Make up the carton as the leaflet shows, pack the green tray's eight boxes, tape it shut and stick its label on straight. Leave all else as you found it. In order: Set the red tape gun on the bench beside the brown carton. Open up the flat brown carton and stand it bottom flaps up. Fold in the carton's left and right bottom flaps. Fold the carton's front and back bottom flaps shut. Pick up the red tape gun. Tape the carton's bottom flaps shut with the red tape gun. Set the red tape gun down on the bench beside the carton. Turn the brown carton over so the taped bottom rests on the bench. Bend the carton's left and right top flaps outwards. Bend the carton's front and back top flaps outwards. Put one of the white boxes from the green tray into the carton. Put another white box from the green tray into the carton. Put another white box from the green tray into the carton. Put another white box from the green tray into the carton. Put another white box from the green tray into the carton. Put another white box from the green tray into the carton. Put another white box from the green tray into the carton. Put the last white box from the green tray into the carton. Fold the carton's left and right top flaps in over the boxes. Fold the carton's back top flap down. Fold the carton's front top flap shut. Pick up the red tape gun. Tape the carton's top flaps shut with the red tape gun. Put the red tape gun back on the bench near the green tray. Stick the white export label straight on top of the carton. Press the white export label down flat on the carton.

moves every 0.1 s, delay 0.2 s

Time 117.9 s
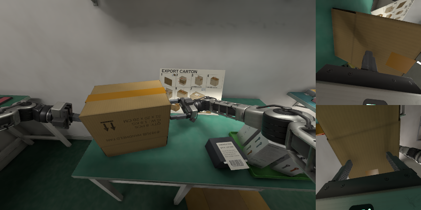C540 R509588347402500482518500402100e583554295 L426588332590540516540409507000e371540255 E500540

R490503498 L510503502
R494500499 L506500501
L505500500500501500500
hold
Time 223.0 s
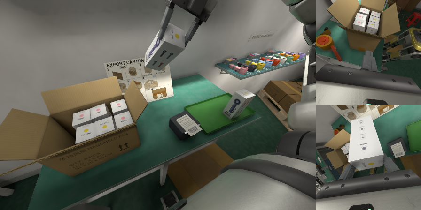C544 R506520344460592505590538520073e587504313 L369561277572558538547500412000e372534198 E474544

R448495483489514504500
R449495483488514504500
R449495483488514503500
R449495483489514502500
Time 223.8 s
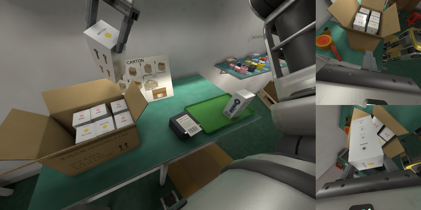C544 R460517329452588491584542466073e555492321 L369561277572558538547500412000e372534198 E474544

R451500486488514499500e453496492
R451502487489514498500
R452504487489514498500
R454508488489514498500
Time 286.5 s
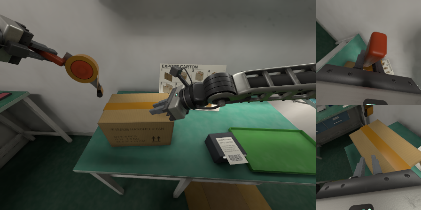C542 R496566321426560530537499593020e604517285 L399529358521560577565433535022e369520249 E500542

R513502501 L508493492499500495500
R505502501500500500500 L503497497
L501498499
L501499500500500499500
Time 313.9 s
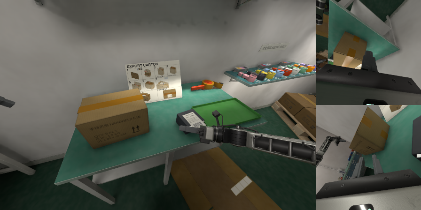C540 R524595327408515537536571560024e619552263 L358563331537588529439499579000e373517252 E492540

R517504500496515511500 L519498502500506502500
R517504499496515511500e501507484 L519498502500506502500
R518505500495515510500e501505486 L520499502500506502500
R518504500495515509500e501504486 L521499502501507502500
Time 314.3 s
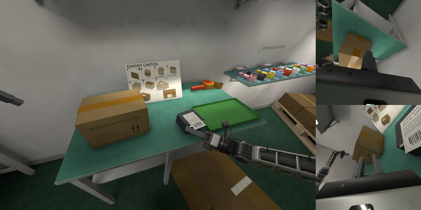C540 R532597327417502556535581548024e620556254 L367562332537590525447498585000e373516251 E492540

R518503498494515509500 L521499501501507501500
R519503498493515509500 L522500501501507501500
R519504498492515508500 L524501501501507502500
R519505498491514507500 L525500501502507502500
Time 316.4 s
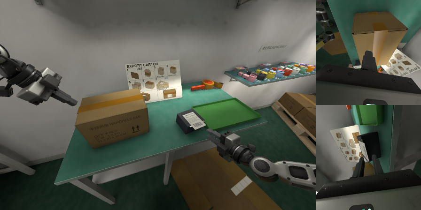C540 R560608328463535586514594468024e625543248 L417563332536590525487478597000e374512250 E492540

R488505522
R492502516500499500500
R493500514
R494500513
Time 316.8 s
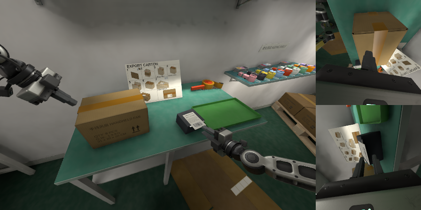C540 R556610336462534586514594469024e622554246 L417563332536590525487478597000e374512250 E492540

R496500508e498503507
hold
hold
R500500500500500500476
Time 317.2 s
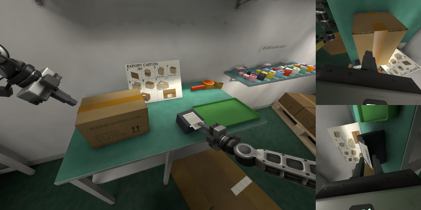C540 R554610341462534586514594469024e620557249 L417563332536590525487478597000e374512250 E492540

hold
hold
hold
hold
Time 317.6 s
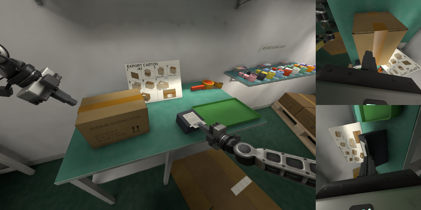C540 R554609341462533586514595470000e621557250 L417563332536590525487478597000e374512250 E492540

hold
hold
hold
R502498498
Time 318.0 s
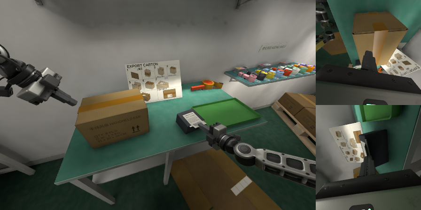C540 R554609341462532587513595471000e621557250 L417563332536590525487478597000e374512250 E492540

R502490496
R504480492
R506474488
R507470487
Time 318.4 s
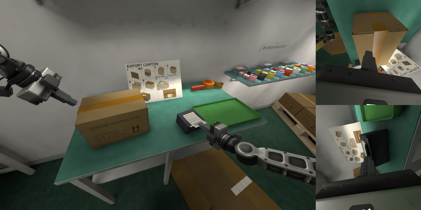C540 R554607340462533586514594470000e622554250 L417563332536590525487478597000e374512250 E492540

R505470486500499501500
R497479491504495506500
R489492497508491510500
R485498499509489512500
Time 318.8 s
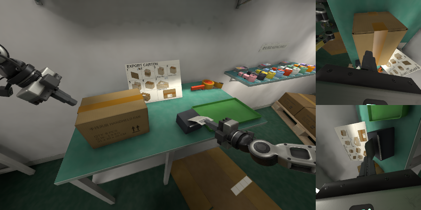C540 R556594335461534586514594469000e625534252 L417563332536590525487478597000e374512250 E492540

R484498498509488512500
R483497498508486511500
R483496498508486511500
R482495498508486510500
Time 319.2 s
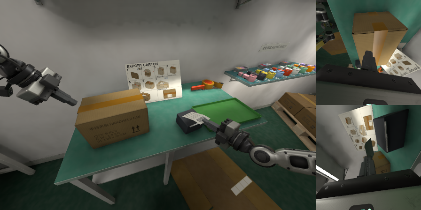C540 R551591334444515581501599483000e625540251 L417563332536590525487478597000e374512250 E492540

R481494498508484508500
R480492498507483507500
R479491498506483505500
R477488499506482502500
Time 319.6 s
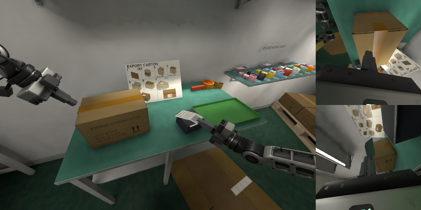C540 R543589333426496567489599494000e622551251 L417563332536590525487478597000e374512250 E492540

R476484500506482500500
R475479503505482497500
R472474506504482494500
R469467508503484492500
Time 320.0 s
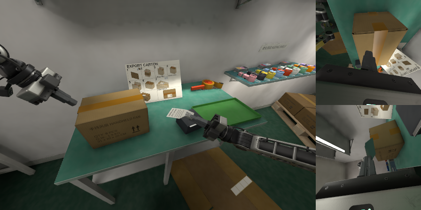C540 R533584333411487545485599500000e619556258 L417563332536590525487478597000e374512250 E492540

R467463510502487491500
R466462512501489491500
R465462513501491492500
R463464513501492492500
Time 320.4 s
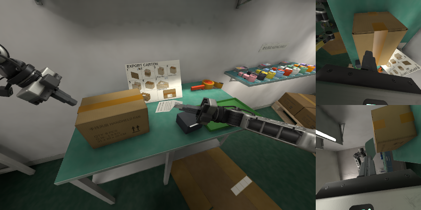C540 R519570337402496521496600503000e616554270 L417563332536590525487478597000e374512250 E492540

R461466512501493492500
R458468510501494492500e474475538
R456472509501494492500
R453476509501494491500
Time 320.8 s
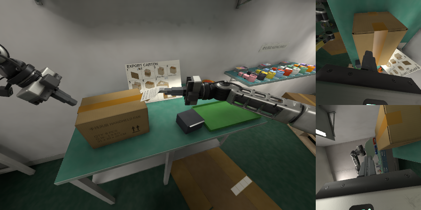C540 R503554342401508508508600505000e607547286 L417563332536590525487478597000e374512250 E492540

R451481507501493489500
R450488504501492487500
R449494502501492486500
R453502499501492485500
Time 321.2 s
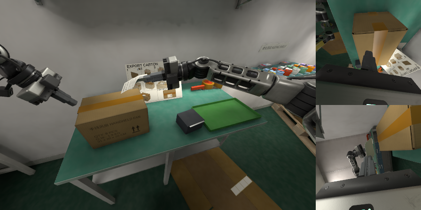C540 R482544346403522498522597508000e591535302 L417563332536590525487478597000e374512250 E492540

R458508497501491484500
R464513495501491484500
R470517493502492484500
R477519493502493485500
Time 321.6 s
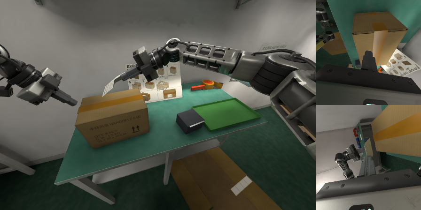C540 R461544347411544485542590513000e568524312 L417563332536590525487478597000e374512250 E492540

R483517494501493487500
R489512496501495491500
R495506498501498495500
R499502499
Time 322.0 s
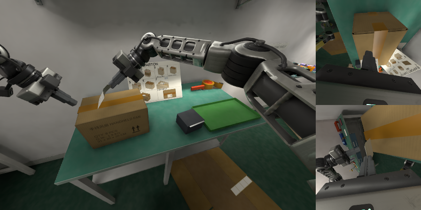C540 R450552344426563476560578521000e548520313 L417563332536590525487478597000e374512250 E492540

R500501500500500499500
hold
hold
hold
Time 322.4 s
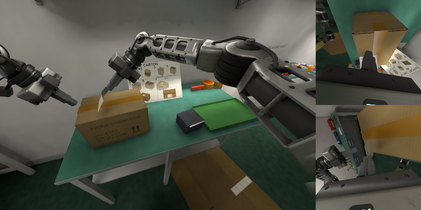C540 R449553343430567475563574523000e544519313 L417563332536590525487478597000e374512250 E492540

R501510499
R503519498
R504521500
R504518501 L502500501
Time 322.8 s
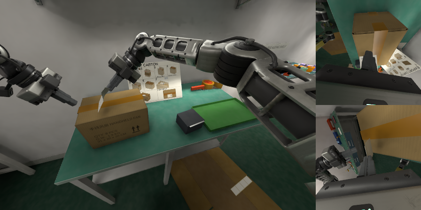C540 R449555343430567475563574523000e545520313 L417563332536590525487478597000e374512250 E492540

R506515502 L513499504
R509514504 L525498509
R511514504 L530497511
R510515503 L530499511
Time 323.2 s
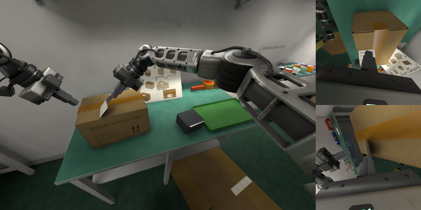C540 R451563343430567475563574523000e547524314 L419563333536590525487478597000e374511251 E492540

R507516502 L531510511
R505517502 L532521512
R504517503 L530525511
R503516502 L526523509e513501520
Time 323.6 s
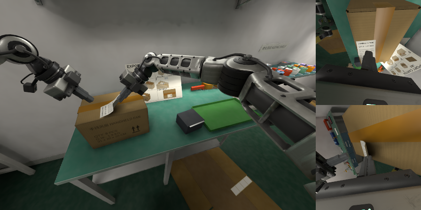C540 R455570344430567475563574523000e550528314 L433564338536590525487478597000e379509261 E492540

R501509501 L518520506e510501514
R500503501500500500500 L510518504e505505509
L506516503e504504507
R500501500501500500516 L506515502
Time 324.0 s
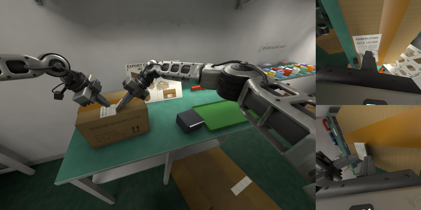C540 R456576345430567475563574523000e550531314 L444574342536590525487478597000e385509269 E492540

L504509501
L502505501
hold
hold
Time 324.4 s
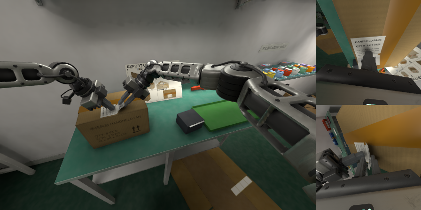C540 R456576345430567475563574523016e550531314 L446579343536590526487478597000e387511272 E492540

hold
R502500502
R509499505
R517498507
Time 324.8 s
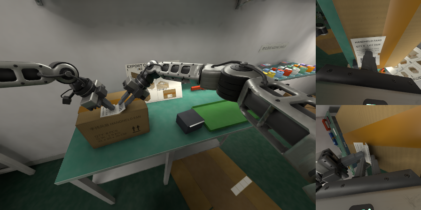C540 R456576345430567475563574523016e551531314 L446579343536590525487478597000e387511272 E492540

R523494509
R526490511 L501505501500501499500
R530483512e519488498
R532477512
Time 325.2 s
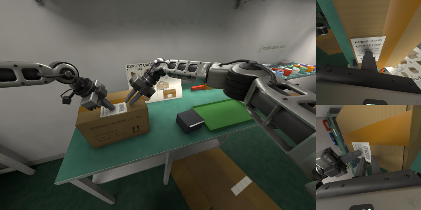C540 R464574348430567475563574523016e555531314 L446579343536590525488478597000e387511272 E492540

R531476512
R527479511
R519486508
R510492505
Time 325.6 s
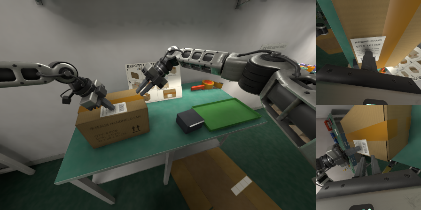C540 R478564353430567475563574523016e564525313 L446579343536590525488478597000e387511272 E492540

hold
R501500501
R500501501
hold
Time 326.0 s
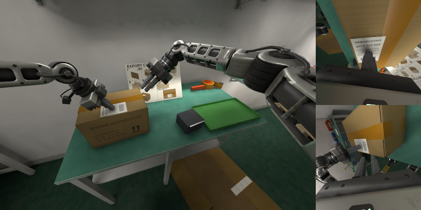C540 R482561354430567475563574523016e566524313 L446579343536590525488478597000e387511272 E492540

L504504502
L517497507
L531491512500500500500
L526500509
L511511503
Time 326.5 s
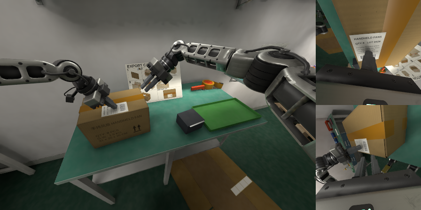C540 R482561354430567475563574523016e566524312 L451578344536590525488478597000e389510274 E492540

L501511501
L498505500
L485497495
L469489489
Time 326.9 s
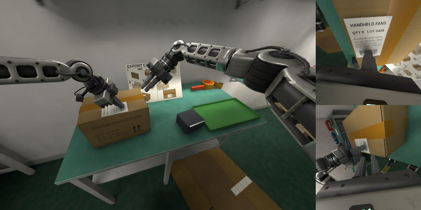C540 R482561355430567475563574523016e566524313 L456579346536590525488478597000e393510278 E492540

L459489485
L459497484
L473509490
L490516497
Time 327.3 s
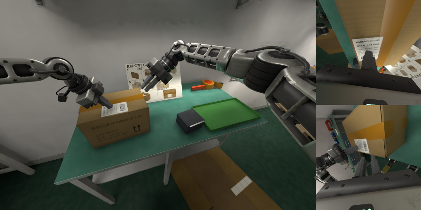C540 R482561354430567475563574523016e566524313 L443576341536590525488478597000e385510270 E492540

L498512500
hold
hold
R513494506499500500524 L495489499
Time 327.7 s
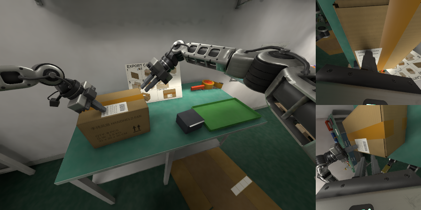C540 R482561355430567475563574523016e566524313 L438579339536590526488477597000e381513266 E492540

R527486511 L489474497499500500540e496489489
R532482512 L481470493500500500500
R532482512 L473478489
R531483513 L469483488
